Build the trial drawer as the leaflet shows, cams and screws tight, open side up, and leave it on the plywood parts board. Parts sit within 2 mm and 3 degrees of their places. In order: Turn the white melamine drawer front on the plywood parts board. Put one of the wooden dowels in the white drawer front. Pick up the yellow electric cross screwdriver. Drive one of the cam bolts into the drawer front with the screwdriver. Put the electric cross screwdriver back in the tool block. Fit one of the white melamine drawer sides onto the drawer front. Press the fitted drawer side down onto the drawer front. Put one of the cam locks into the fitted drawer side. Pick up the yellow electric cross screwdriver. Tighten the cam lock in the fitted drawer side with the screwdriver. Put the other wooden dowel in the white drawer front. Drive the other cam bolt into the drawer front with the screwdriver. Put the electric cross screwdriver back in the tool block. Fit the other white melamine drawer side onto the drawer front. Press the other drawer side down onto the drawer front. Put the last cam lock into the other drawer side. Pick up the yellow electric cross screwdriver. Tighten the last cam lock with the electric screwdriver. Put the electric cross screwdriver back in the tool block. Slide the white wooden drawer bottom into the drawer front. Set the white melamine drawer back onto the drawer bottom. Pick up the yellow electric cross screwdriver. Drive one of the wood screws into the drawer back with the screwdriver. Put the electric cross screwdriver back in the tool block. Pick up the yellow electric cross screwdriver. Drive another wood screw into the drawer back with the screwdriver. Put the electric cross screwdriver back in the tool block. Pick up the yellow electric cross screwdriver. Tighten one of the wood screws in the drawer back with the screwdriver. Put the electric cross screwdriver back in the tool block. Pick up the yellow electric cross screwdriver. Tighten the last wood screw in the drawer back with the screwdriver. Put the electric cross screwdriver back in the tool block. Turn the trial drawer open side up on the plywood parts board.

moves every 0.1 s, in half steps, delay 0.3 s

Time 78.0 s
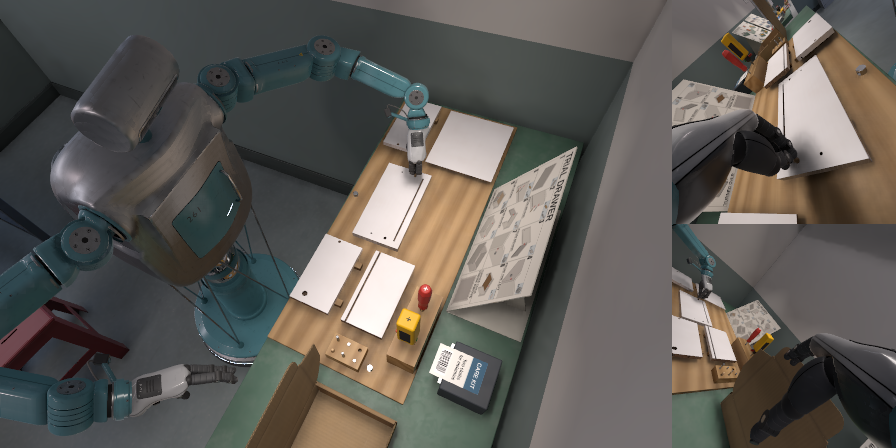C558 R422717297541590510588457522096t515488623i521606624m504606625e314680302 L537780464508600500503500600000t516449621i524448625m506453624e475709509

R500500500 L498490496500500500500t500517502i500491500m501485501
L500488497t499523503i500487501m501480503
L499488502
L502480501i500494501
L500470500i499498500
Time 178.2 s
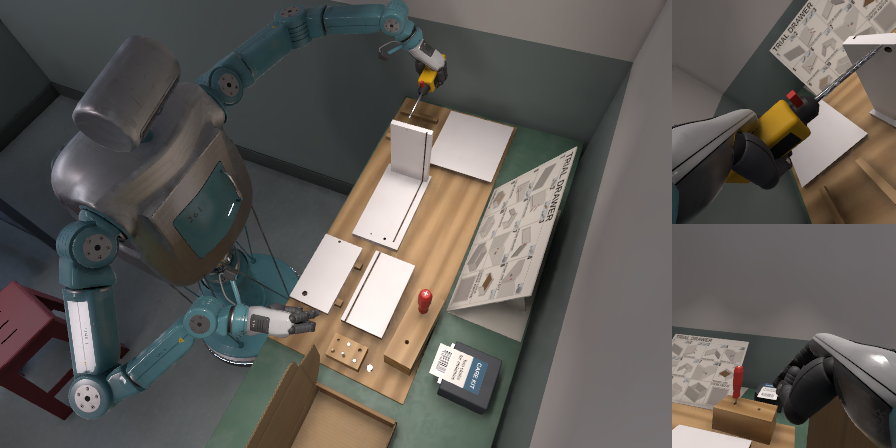C558 R473730335569565532570452447000t521544580i518548625m506543574e362737301 L550741509507600507410503543000t520446600i521447614m505458599e456698531

R597560560469482540500 L502610518
R583562569474482533500e613466566 L500606514
R562564579478484524500e585480570 L492600504
R525562592487488508500e545512561 L482570480
R494560601497490493500e510540551 L478538462
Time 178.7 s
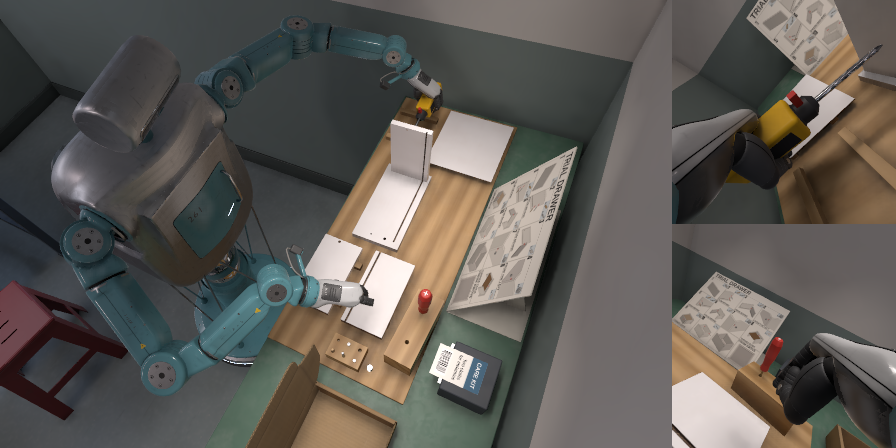C558 R499747351536591519591470471000t521544580i518548625m506543574e399732311 L551771514507600507410503543000t520446600i521447614m505458599e457707529

R476560606503492485500e489556546 L485512470500500500500
R472558608506494485500e484560550 L494500488
R470558611506494485500e480560555
R470556607504492483500e478554558
R474548592505494486500e478546555
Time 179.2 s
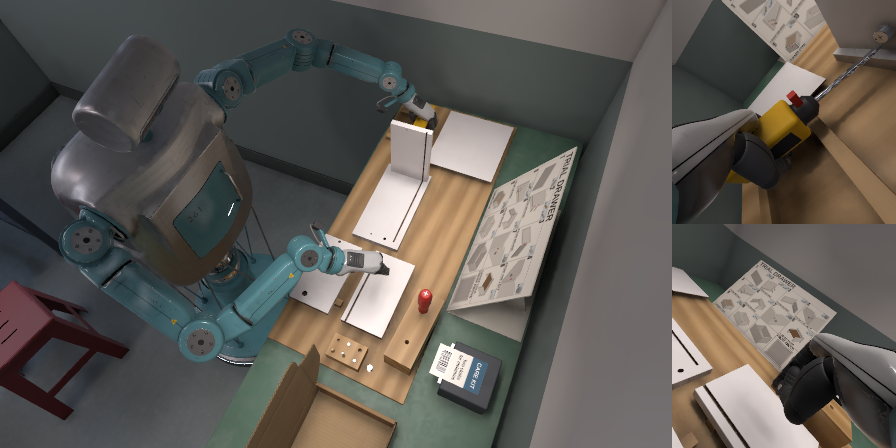C558 R504763376530594514595472485000t521544580i518548625m506543574e410736327 L547788510507599507410503543000t520446600i521447614m505458599e457714527

R478538573505496489500e482536546
R488522541503498492500
R496508512
hold
hold
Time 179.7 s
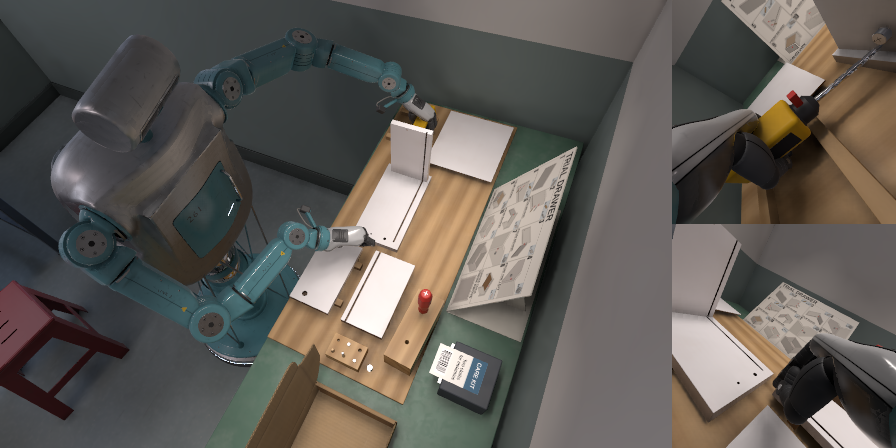C558 R497776402541589520591461488000t521544580i518548625m506543574e405749342 L547788510507600507410503543000t520446600i521447614m505458599e457714527

R500516503 L500494500500498500500
R501530506 L501492498498494499500
R500534507
R501532508 L500496497
R503530512
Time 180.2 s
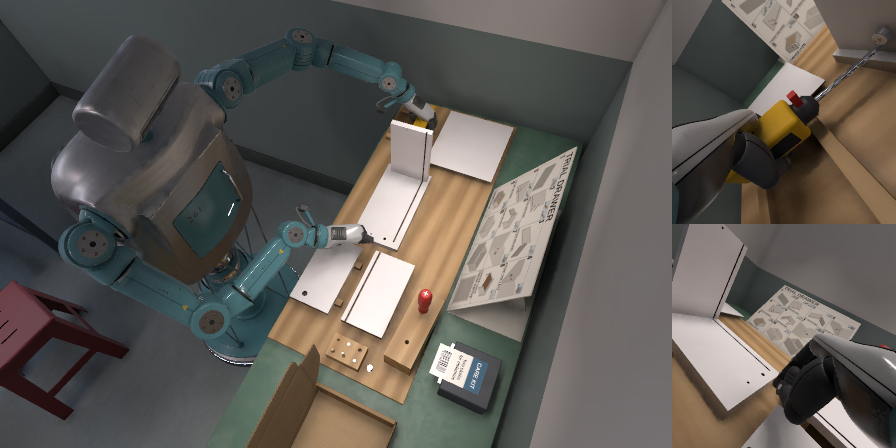C558 R497778404542588521591460488000t521544580i518548625m506543574e404750343 L547788510507600507410503543000t520446600i521447614m505458599e457714527

R505526513
R503514510 L500498500
hold
Ri500499500
hold
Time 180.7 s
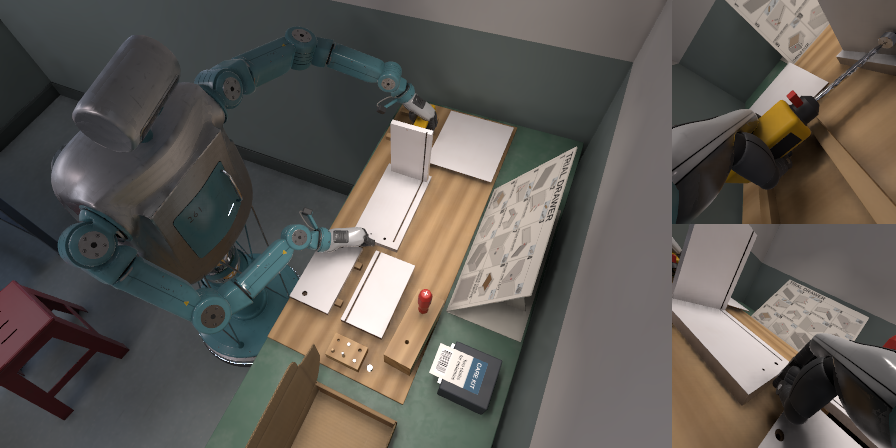C558 R498787407542589521591460488000t521544580i518548625m506543574e403753348 L547787509507600507409504541000t520446600i521447614m505458599e457713528

hold
Rt499500500 L498498496
R500502500i499501500 L496500492
R502502501 L495500494
R502502504 L496498495
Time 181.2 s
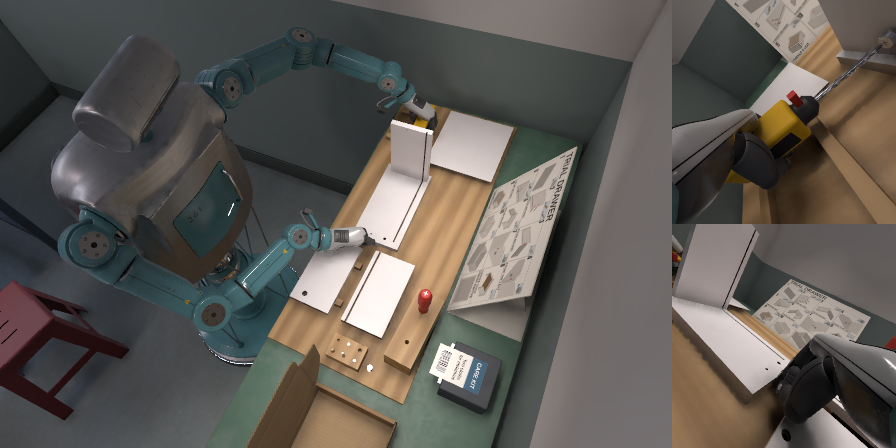C558 R498787407542589521591460488000t521544580i518547624m506543574e403753349 L548787509507600507409504541000t520446600i521447614m505458599e457713528

hold
R501500506t500500501 L499500494
R503500507i499503501
L499498494
R501500508e510492497
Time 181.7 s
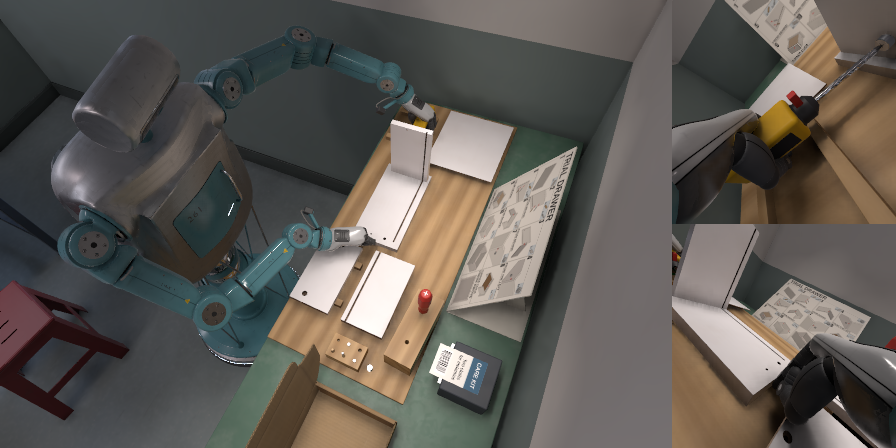C558 R498787407542589520591460488000t521544580i518545624m506543574e403753349 L547787508507600507409504540000t520446600i521447614m505458599e457713528

R501500508i499504501e511490495
Ri499505501
hold
Rt500500499
hold
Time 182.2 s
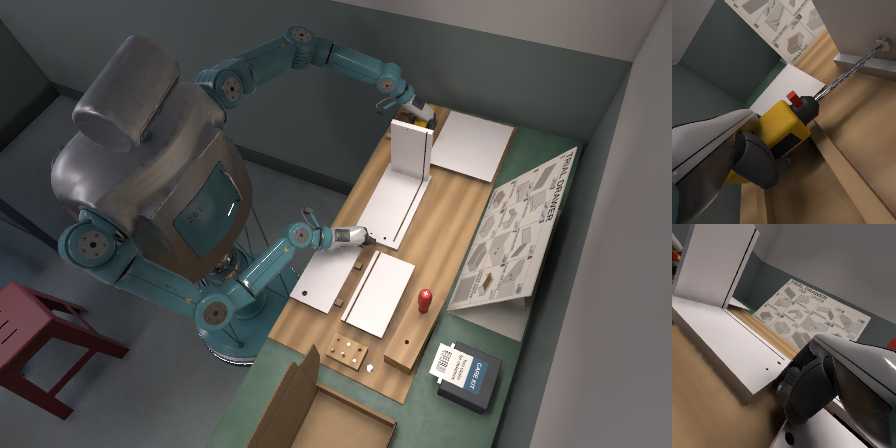C558 R498787408542589520591460488000t521544581i518545624m506543574e404752349 L547787508507600506409504540000t520446600i521447614m505458599e457713528

Ri499505502
Ri499506502 L500498497
hold
Ri499505502
hold
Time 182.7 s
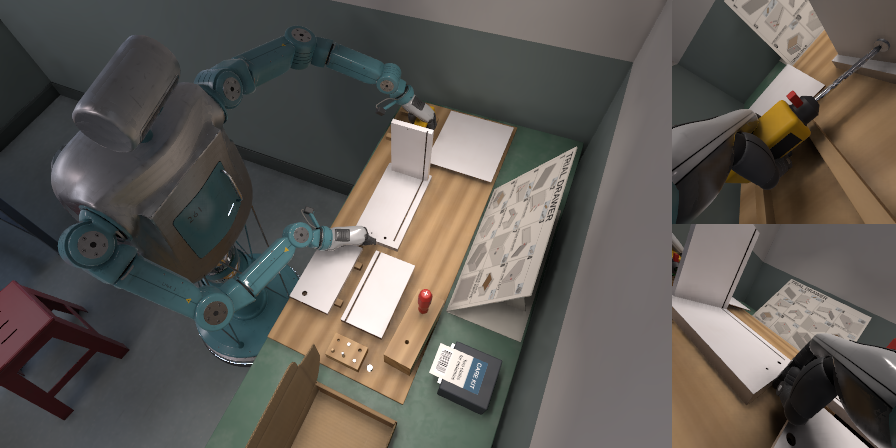C558 R498787408542589520591460488000t521544580i517547624m506543574e405751349 L547787508507600506409504541000t520446600i521447614m505458599e457713528

R501498506i499504501e510490497 L498498496
hold
hold
R501498506 L497500493
hold
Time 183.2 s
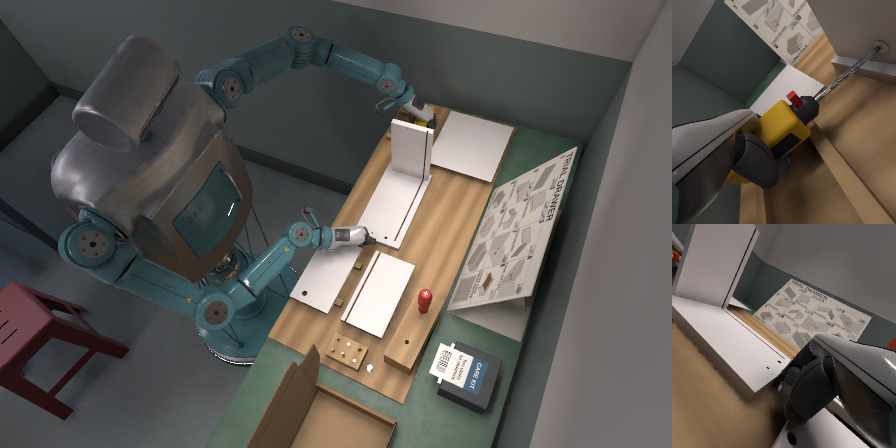C558 R498788408542589520591460488000t521544580i517549625m506543574e405751348 L547787508507600507409504541000t520446600i521447614m505458599e457713528

hold
Ri499504501 L496500492
L497498490
Ri499504501 L497498490
L497500490
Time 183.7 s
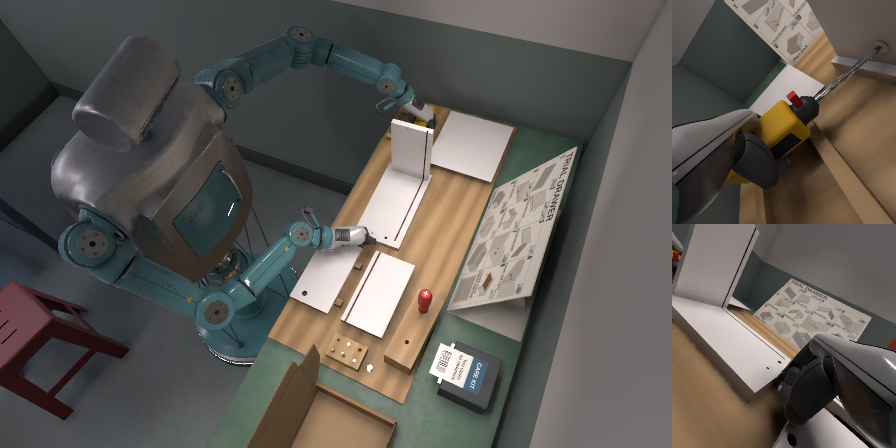C558 R499788408542589520591460488000t521544580i517548625m506543574e406750348 L546787508507600506409504540000t520446600i521447614m505458599e457713528

R501498508
L497500490
R502498511
hold
R502498514e512492501 L495500489
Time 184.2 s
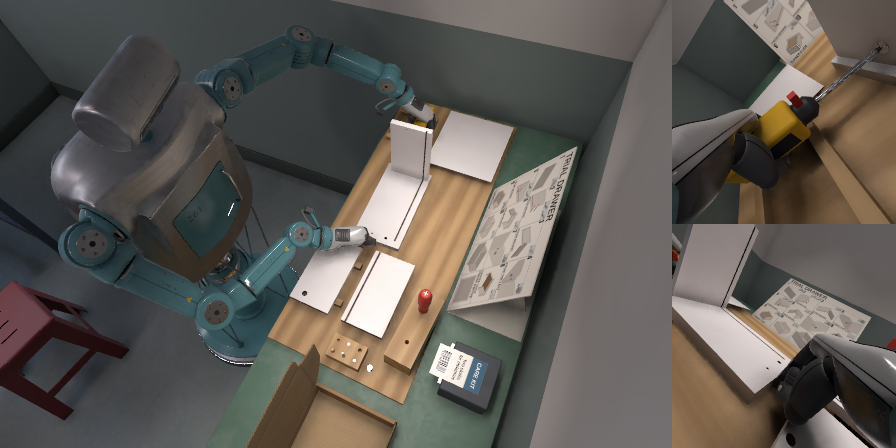C558 R499788408542589520591460488000t521544580i517547624m506543574e406750348 L546787507507600506408504540000t520446600i521447614m505458599e457713528

Ri499506501e516488499 L497500488501502498500
hold
R501498516
hold
Ri498508502 L497500488
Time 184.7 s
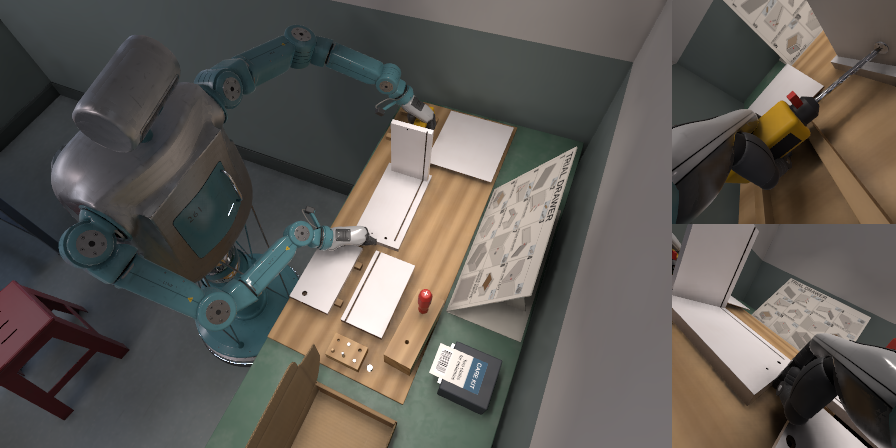C558 R499788408542589519591460487000t521544580i517546624m506543574e407749347 L546787507506600507408503540000t520446600i521447614m505458599e457712528

R501498516503496500500
hold
hold
R499498509i498509502 L499498492
R495498504 L501496496
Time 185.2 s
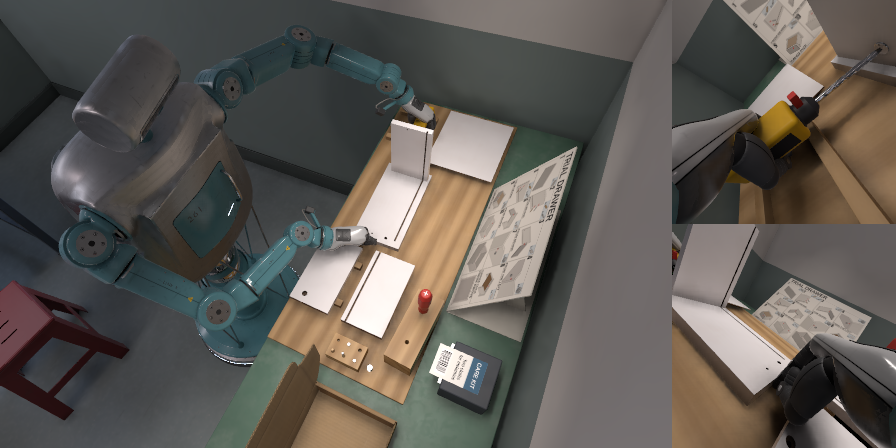C558 R499788408541589519591460488000t521544580i517546624m506543574e407749347 L546787507506600507408503540000t520446600i521447614m505458599e457712528

R493498495i498509502 L504496501
R491498489i498509502 L505494506
R492500484i499505501e496498482 L508494513
R492502484i500499500e496498482 L509494519
R495502489i500497499 L511496525
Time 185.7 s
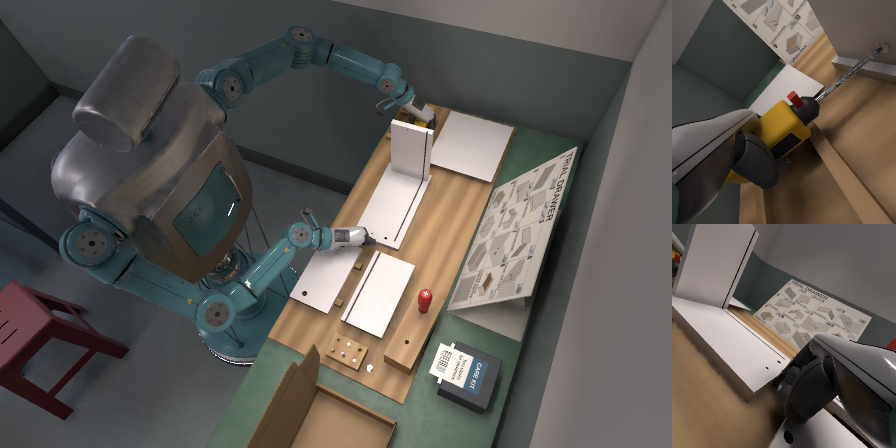C558 R498787407541589521591460488000t521544580i517550625m506543574e407749346 L547787507506600507409503541000t520446600i521447614m505458599e457713528

L515494530
L511494523
hold
hold
Rt500500501
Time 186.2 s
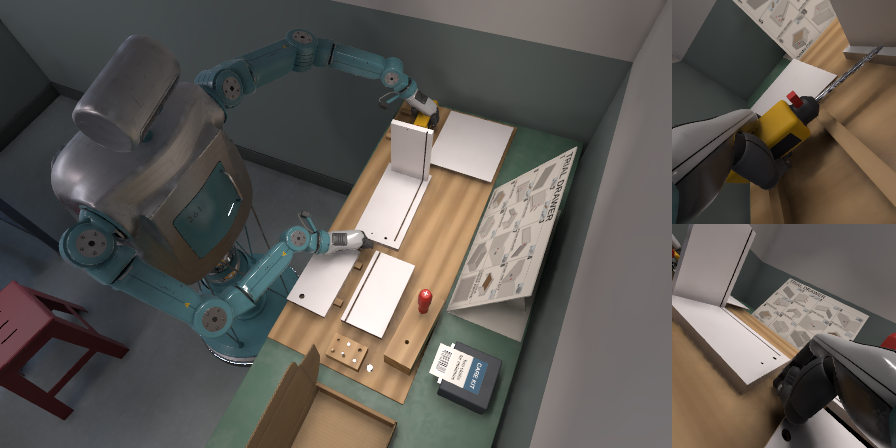C558 R497787405541589521591461488000t521544580i517548625m506543574e406749343 L550786514507600507409504541000t520446600i521447614m505458599e458714527

hold
hold
R500480497
R499446494
R497426493t500500499
R496434495e515476479
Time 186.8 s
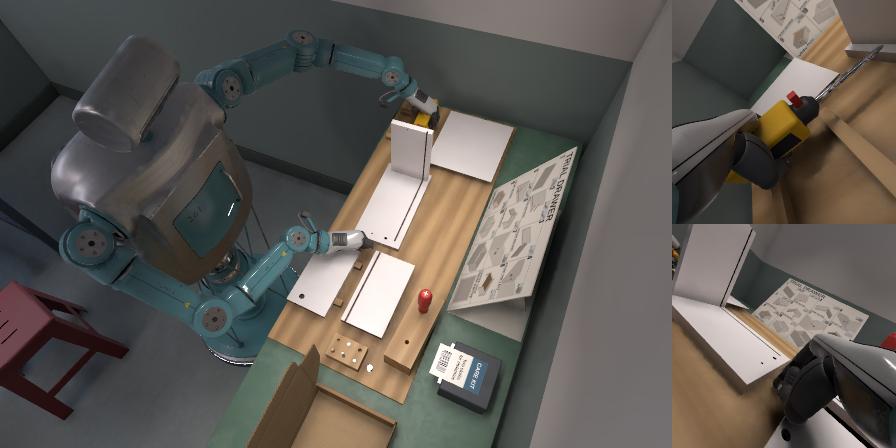C558 R496787405541589521591461488000t521544581i517548625m506543574e406749343 L550786514507599507409504541000t520446600i521447614m505458599e458715526

R500456497
R500480500
hold
hold
hold
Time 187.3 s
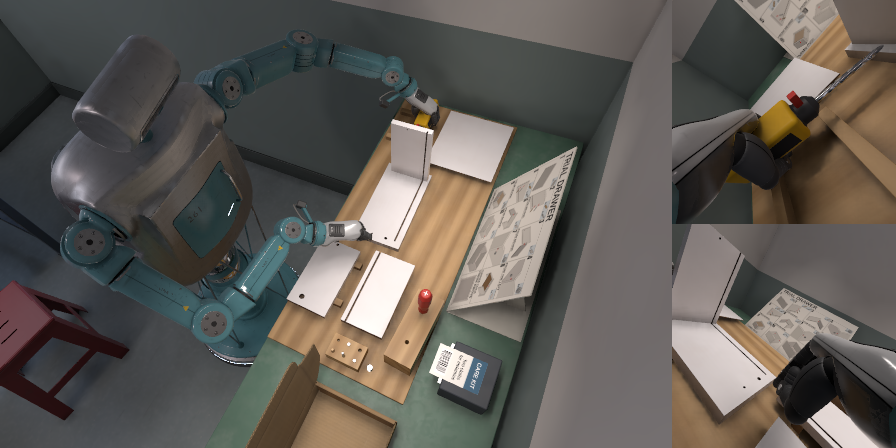C558 R496773404541589521591460488000t521544580i517548625m506543574e409744338 L550786514507599507409504541000t520446600i521447614m505458599e458715526

Rt500500503i500504501
Rt499497520i498519504
Rt496478540i497539504
Rt495455541i498549499
Rt496450525i500540495
Rt498463506
Rt499480497
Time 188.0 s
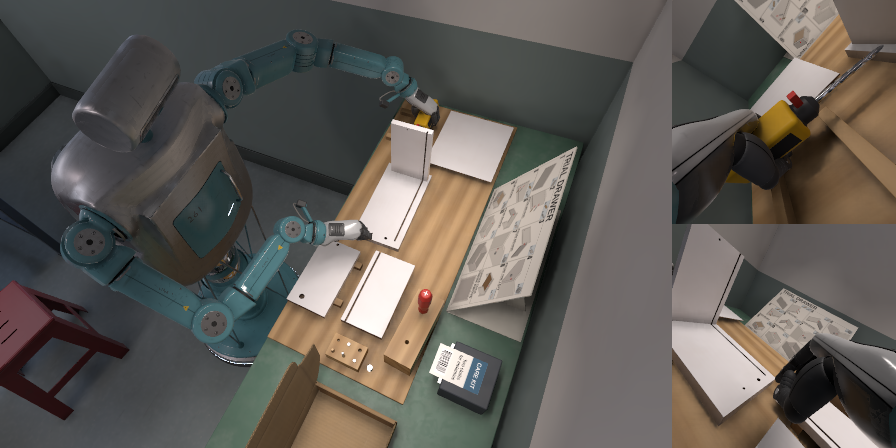C558 R496772404541589521591460488000t520542599i515566628m506543574e409744338 L550786514507599507409504541000t520446600i521447614m505458599e458715526

Rt499491498
hold
hold
hold
hold
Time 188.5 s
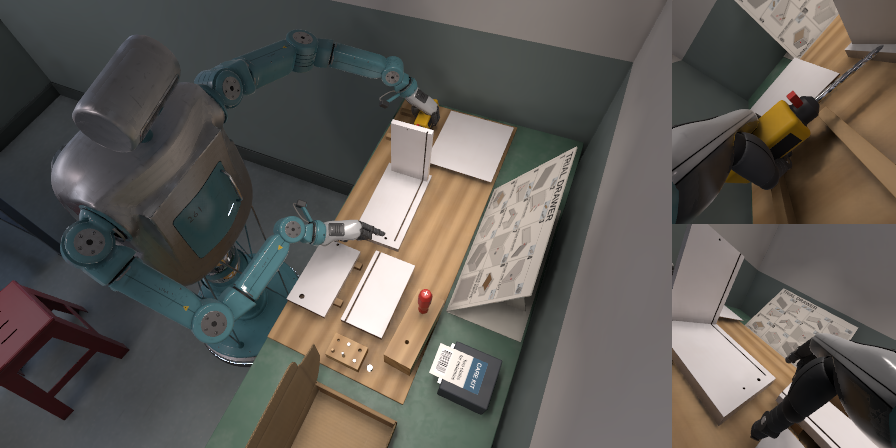C558 R496772404541589521591460488070t515488623i515602625m506543574e409744338 L550786514507599507409504541000t520446600i521447614m505458599e458715526

R498500496 L500498497 B500501500
R496500492 L497498493 B500503500
R494500488 L494498488 B500506500
R493500485 L492498484 B500509500
R491500481 L490498480 B500511500
R487500476 L488498479 B500513500
R487500473 L486498475 B500514499
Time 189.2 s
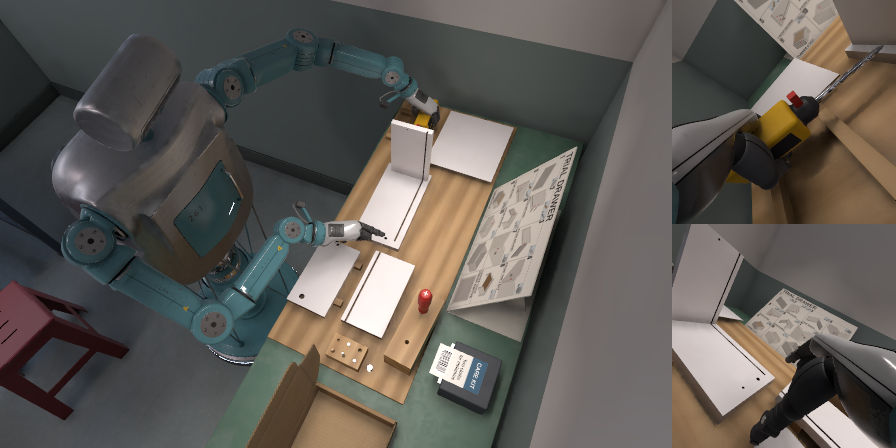C558 R496772403542589521591460488071t515488623i515602625m506543574e408744338 L550786514507599507409504541000t520446600i521447614m505458599e458714528

R487500473 L485498472 B500514499
R486500475 L487498473 B500514500
R486500475e489494475 L487496476 B500513500
R489500477 L488498479 B500512500
R491500481 L490498480 B500510500
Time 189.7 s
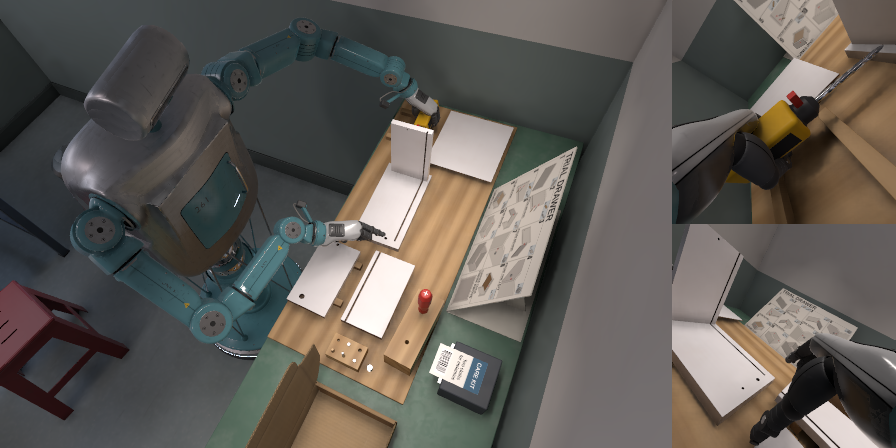C558 R496772403542589521591460488071t515488623i515602625m506543574e408744338 L550786514507599507409504541000t520446600i521447614m505458599e461712536

R492500487 L492498484 B500507500
R494500491 L494498491 B500504500
hold
hold
hold
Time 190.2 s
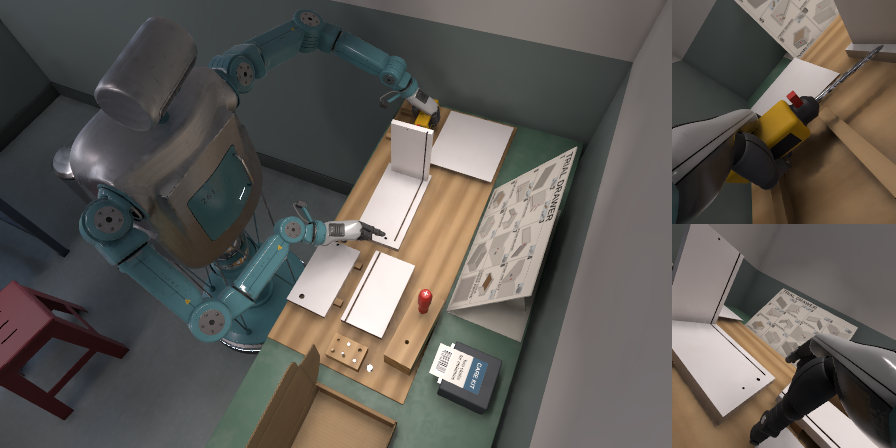C558 R496772404542589521591460488071t515488623i515602625m506543574e408744339 L550786514507599507409504541000t520446600i521447614m505458599e463710542

R493458473491494506500t500505502i500494501
R485420445481488513500t500511502i500489501
R478424418477486515500t500511501i500489500e504414422
R470450400477486515500t500512501
R467476388477488515500t500508499i500494499
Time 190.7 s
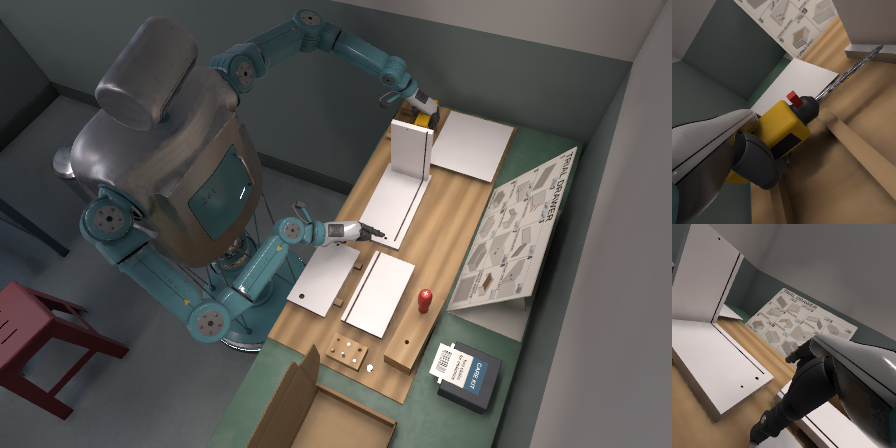C558 R495769401540590519592461491069t515488623i515601625m506543574e408741336 L550786514507599507409504541000t520446600i521447614m505458599e463710543

R467490385480488515500t500506499i500490500
R468498384481488513500t500508499i500488500e442442437
R467498385481488513500t500510500i500489500
R467498385481488513500t500510500i500488500
R467502385481488513500t500511500i500488500
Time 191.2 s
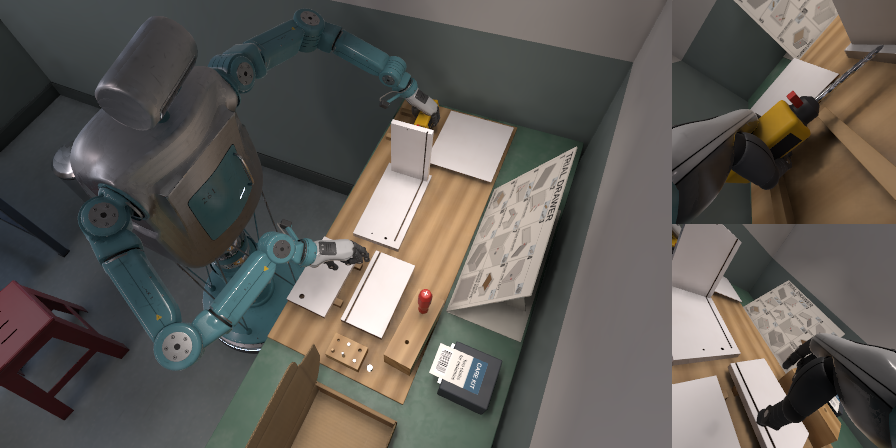C558 R488758374526596504596474508046t515504625i515586626m506543574e401723316 L550786514507599507409504541000t520446600i521447614m505458599e463710543

R467518388478488514500t500509500i500494500
R470536397477488515500t500509500i500494500
R478552420477488515500t500510500
R485556445481490513500t501509498i501487497m500500499e496498499
R491540474489494509500t500501500i500499500m500500501e500500500
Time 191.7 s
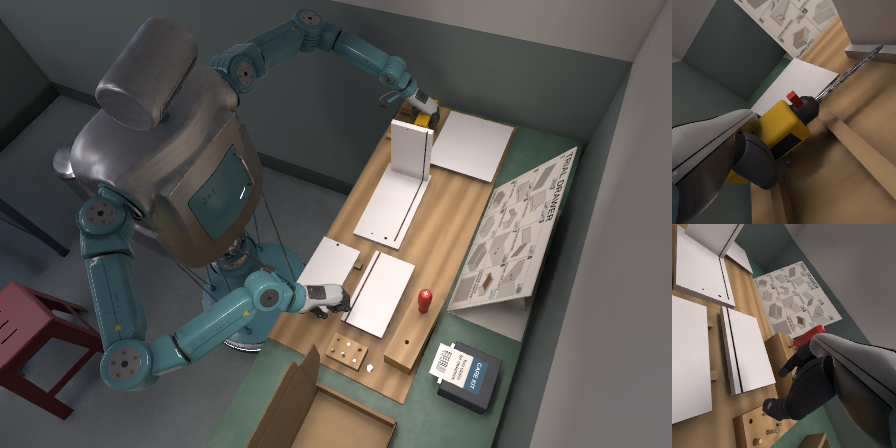C558 R478759343515598488596488523023t515518625i516568626m506543574e386711305 L550786514507599507409504541000t520446600i521447614m505458599e463710543

R497514490t500501500i500499500m500500501e504498501
Rt501515496i502488496m500500499
Rt500501500i499502500m500501500
Rt500499501
Rt499493502m500500501
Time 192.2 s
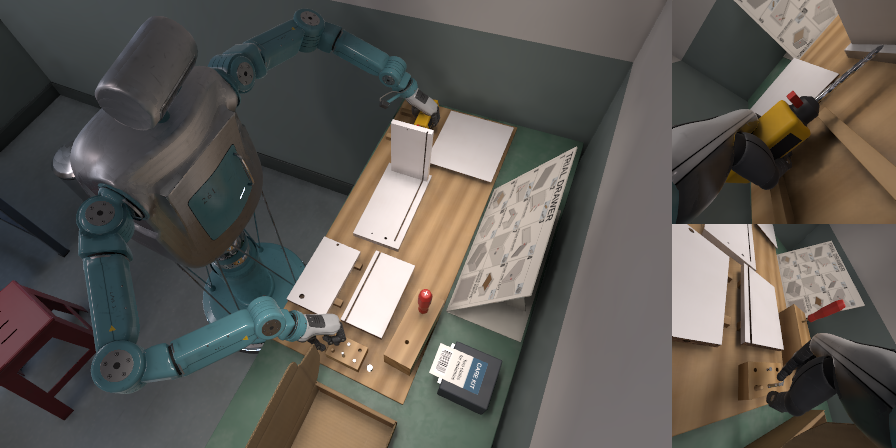C558 R475770330508597476595500531012t515526624i516563625m506543574e383710304 L550786514507599507409504541000t520446600i521447614m505458599e463710543

R500498503
hold
hold
Ri500501500
hold
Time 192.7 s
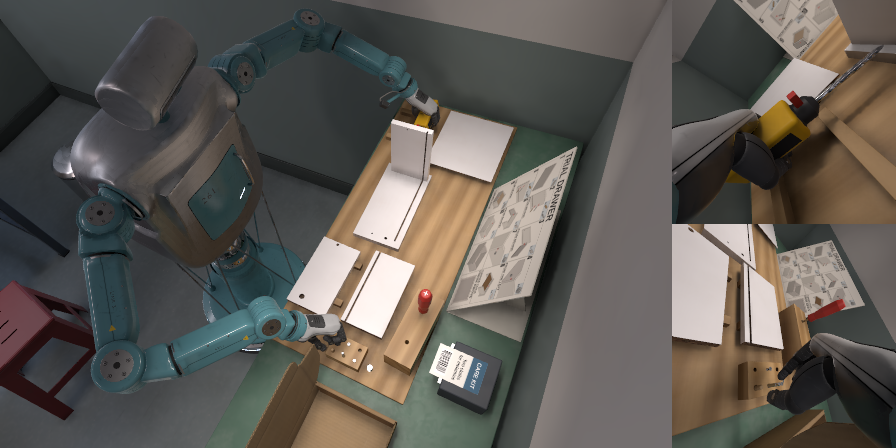C558 R475770330507597476595500531011t515528624i515564625m506544574e383710304 L550786514507599507409504541000t520446600i521447614m505458599e463710543

hold
R499526502
R499550502
R497552500
R498536499
R497518500
hold
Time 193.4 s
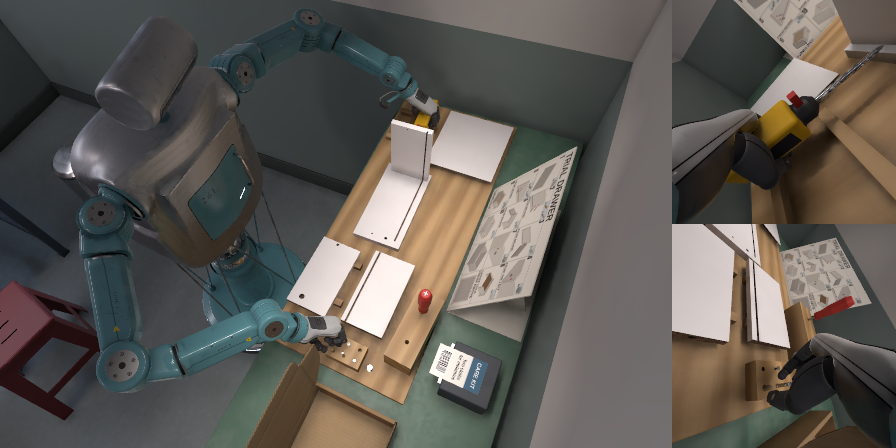C558 R475776331507597476595500531011t515528624i515565625m506544574e384712305 L550786514507599507409504541000t520446600i521447614m505458599e463710543

R500500500
hold
Rt500503500i500498500
Rt500505500i500496500
R501502498t500505500
Rt500505500i500496500
Rt500504500i500496500
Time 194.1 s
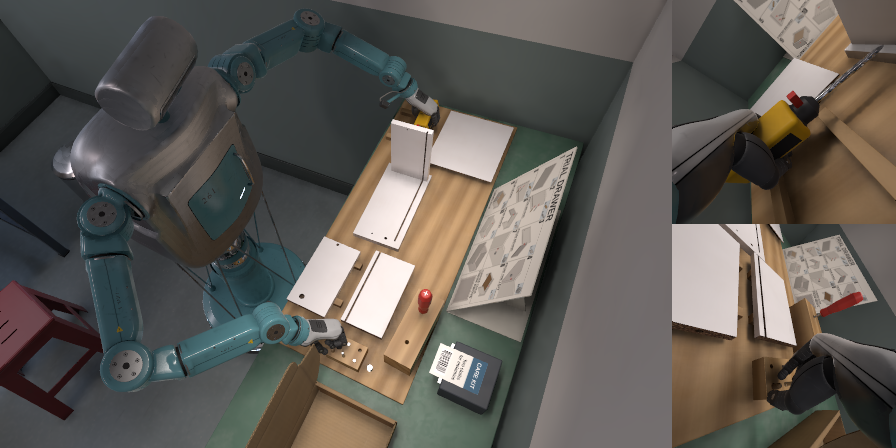C558 R474780331508597476595500531010t515529624i515564625m506544574e384715306 L550786514507599507409504541000t520446600i521447614m505458599e463710543

Rt500504500i500496500
Rt500505500i501495500
Ri501495500
Rt500505500i501495500
Rt500502499i500497499
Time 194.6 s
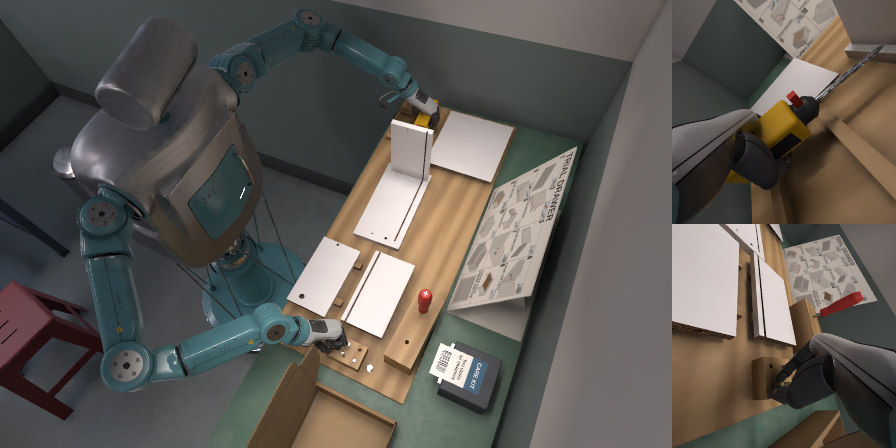C558 R475780330508597476595500531000t515536624i516559626m506543574e384715306 L550786514507599507409504541000t520446600i521447614m505458599e463710543

Rt500504498i500496498m500500498
Rm500500497
Rt501507498i501493498
Rm500500497
hold
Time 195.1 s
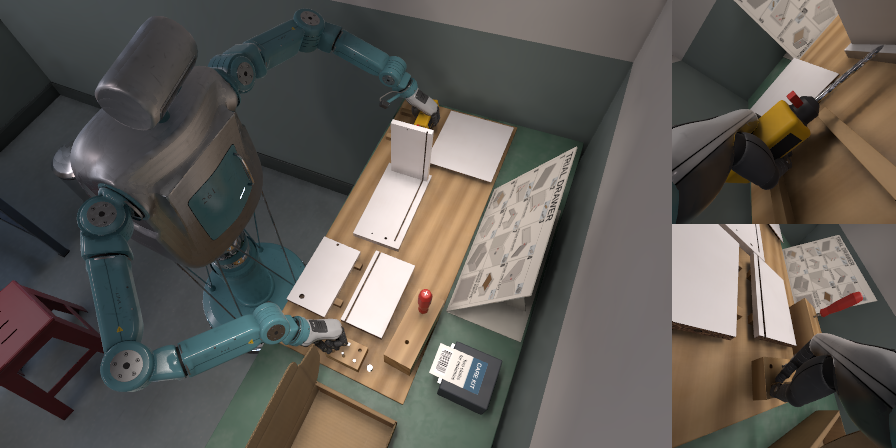C558 R475780330508597476595500531000t515537624i516557626m506544573e384715306 L550786514507599507409504541000t520446600i521447614m505458599e463710543

Rm500500497
hold
hold
R498494499
R498488499
R500482500
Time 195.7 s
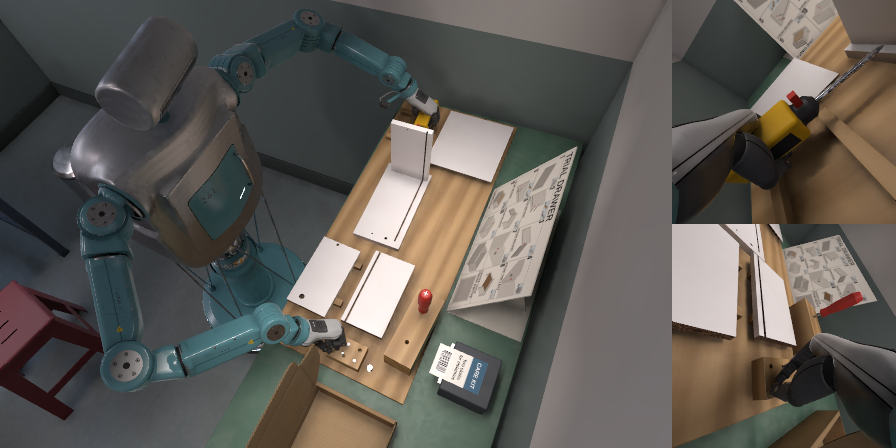C558 R475780330508597476595500531000t515538624i516556626m506544569e384715306 L550786514507599507409504541000t520446600i521447614m505458599e463710543

R500482500
R500482500
R500482500
R500488500
hold
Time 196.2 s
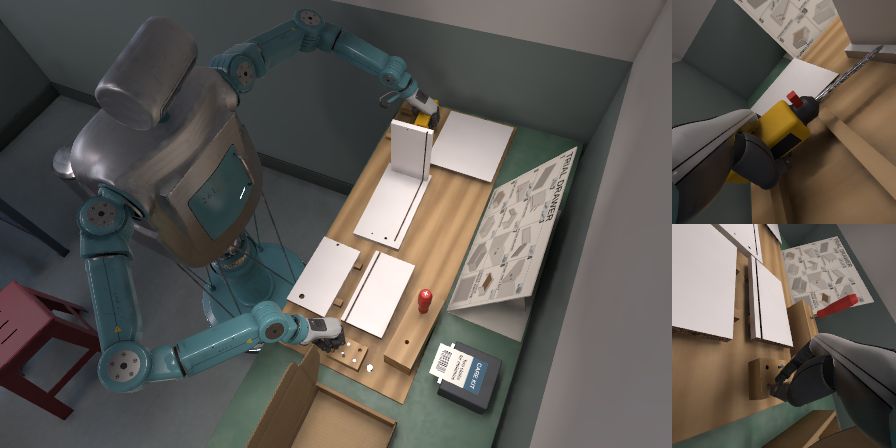C558 R474777330508597476595500531000t515538624i516556626m506544569e384713305 L550786514507599507409504541000t520446600i521447614m505458599e463710543

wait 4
R498502499
hold
hold
hold
R507464515
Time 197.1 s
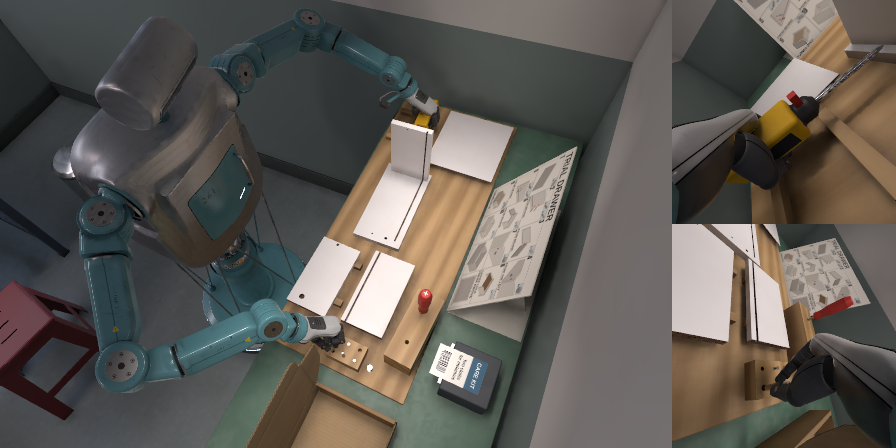C558 R474774330508597476595500531000t515538624i516556626m506544569e383712305 L550786514507599507409504541000t520446600i521447614m505458599e463710543

R516436533
R529448560
R538480581e564502524
R543498592e574508533
R544502593e577512540
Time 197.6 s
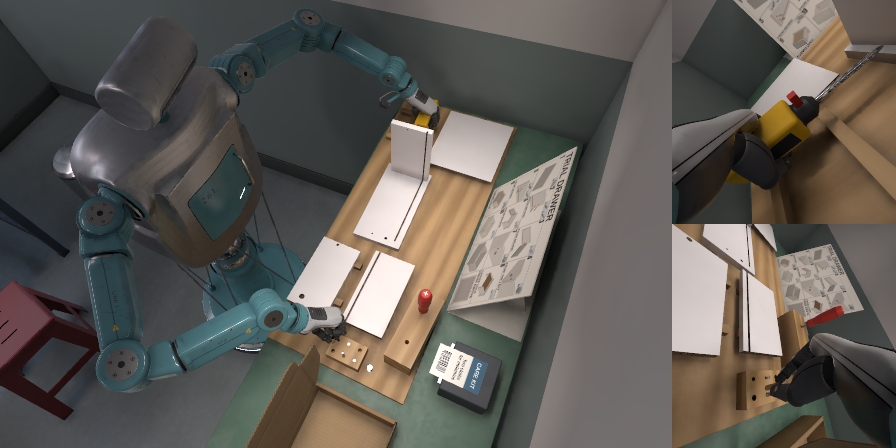C558 R477766335508597476595500531000t515538624i516556626m506544569e385710305 L550786514507599507409504541000t520446600i521447614m505458599e463710543

R544502593
R544500593
R543502592
R541502593
R541504593e564506568
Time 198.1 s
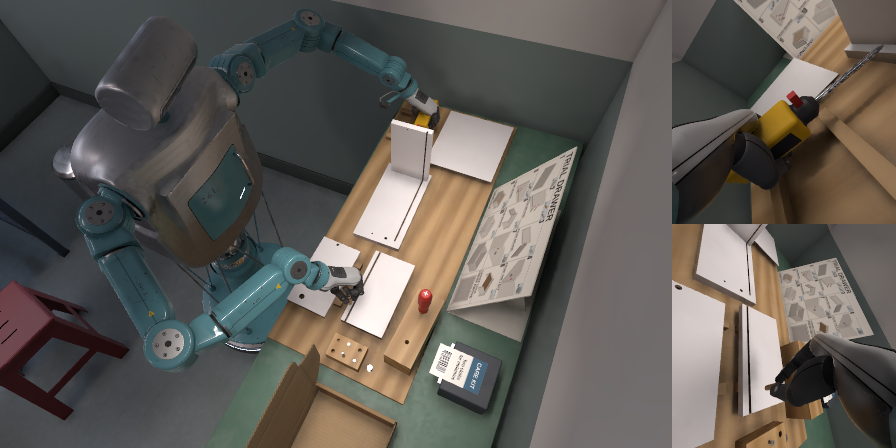C558 R488766359507597476595501531000t515538624i516556626m506544569e405713314 L550786514507599507409504541000t520446600i521447614m505458599e463710543

R541504593e561502573
R543504592e556504577
R544504593e551506583
R544504593e546502587
R541506591
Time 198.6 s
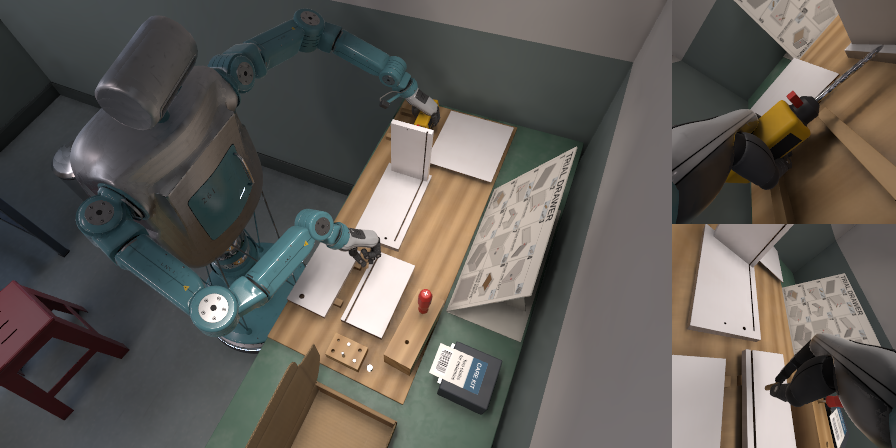C558 R499766384507597475595501531000t515538624i516556626m506544569e422715332 L550786514507599507409504541000t520446600i521447614m505458599e463710542

R535518579
R527534561
R517542534
R506540512501498498500
R500526500
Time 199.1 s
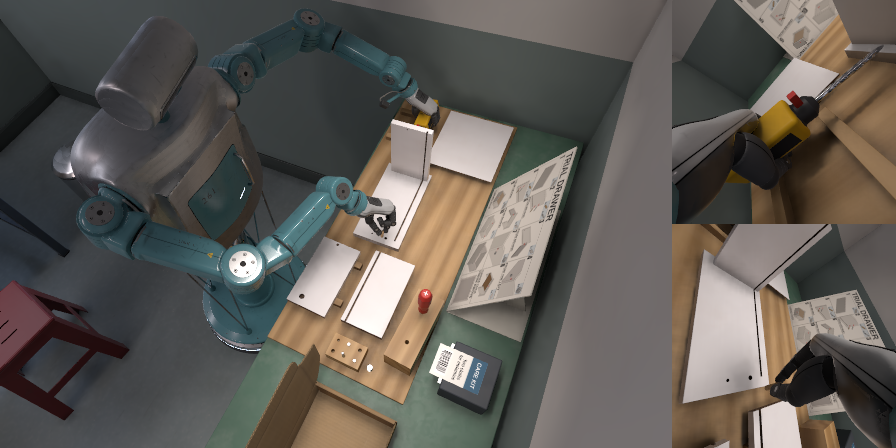C558 R510770407507597475595501531000t515538624i516556626m506544569e434716356 L550786514507599507409504541000t520446600i521447614m505458599e463710543

hold
hold
hold
R494506498504500491500
R490510497508500481500
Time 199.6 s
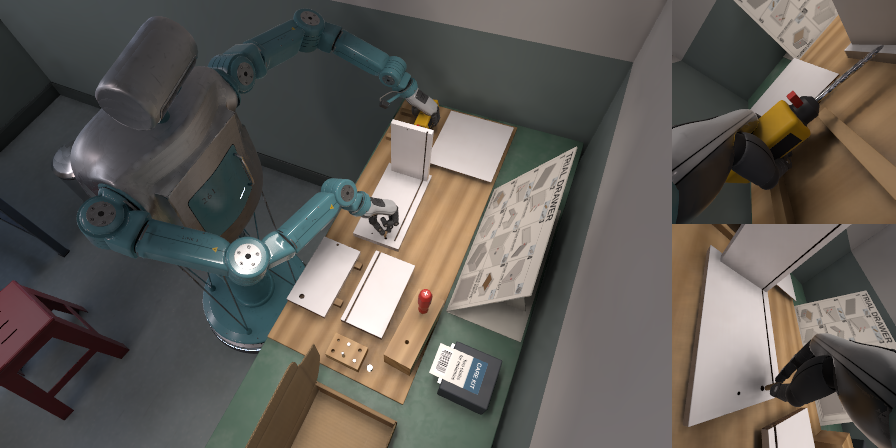C558 R512776410508597476595500531000t515538624i516556626m506544569e434720362 L550786514507599507409504541000t520446600i521447614m505458599e463710543

R492510497506500485500
R498506499
R503504500
R503504500
hold
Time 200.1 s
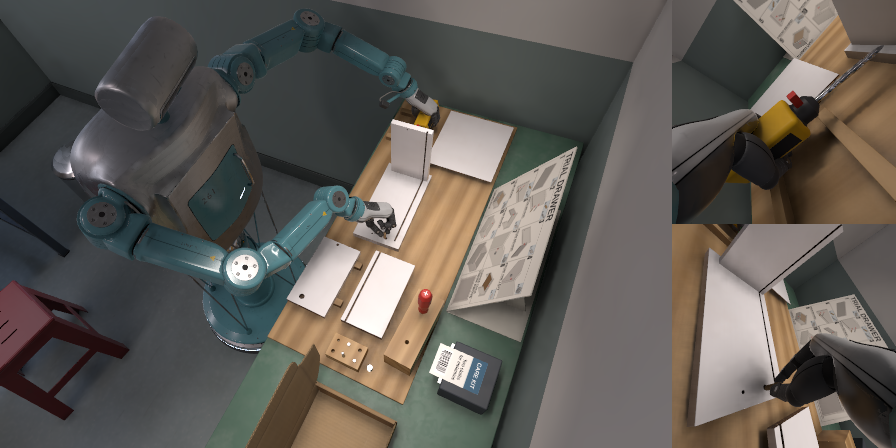C558 R511778410517596479595490531000t515538624i516556626m506544569e432724358 L550786514507599507409504541000t520446600i521447614m505458599e463710543

R503502500
hold
R501502498
R501502498
R501504498
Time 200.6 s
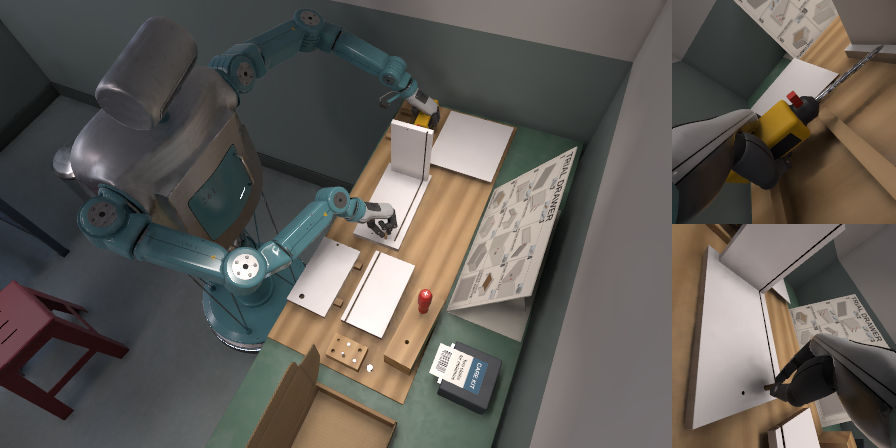C558 R511779410517596479595490531000t515538624i516556626m506544569e432724358 L550786514507599507409504541000t520446600i521447614m505458599e463710543

hold
R498502499
R498502499
hold
hold
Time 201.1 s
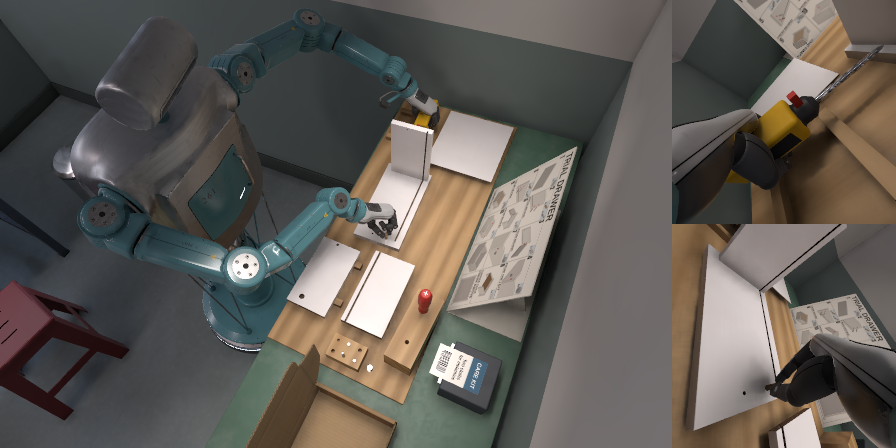C558 R512780410517596479595490531000t515538624i516556626m506544569e432724358 L550786514507599507409504541000t520446600i521447614m505458599e463710543

hold
Rt501504499i501495499
Rt500502500i500498500
R501500498t500499500i500501500
Rt500499500
Rt500498499i500502499
